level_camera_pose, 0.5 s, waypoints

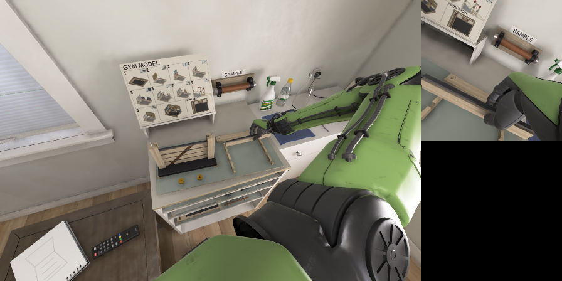R 221 614 507, -13 99 -2, -22 -1 97, 7, tips 15 36 124, 24 58 125, 7 58 125, -10 42 56. Base. Head -33 52. Camera 742, 0 79 62, 100 0 0
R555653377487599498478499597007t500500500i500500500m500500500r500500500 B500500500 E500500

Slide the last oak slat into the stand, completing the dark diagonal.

R545646374485596524495475597000t502511496i499494498m500495498 E504500
